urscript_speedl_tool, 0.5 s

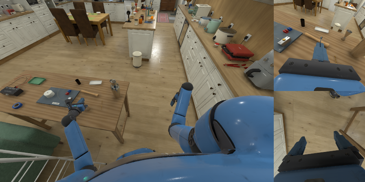R 367 726 439, 0 100 0, -96 0 -29, 94. L -451 635 416, -14 36 92, 99 0 15, 1. Base. Camera 766, 0 78 63, 100 0 0

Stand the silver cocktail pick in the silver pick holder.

speedl(in_tool([0.000, 0.000, 0.000, 0.00, 0.00, 0.00]), a=5) # right
rq_move(0) # right
speedl(in_tool([-0.087, 0.000, 0.017, 0.00, 0.00, 0.00]), a=5) # left
rq_move(255) # left
set_base([0.000, 0.000, 0.000])
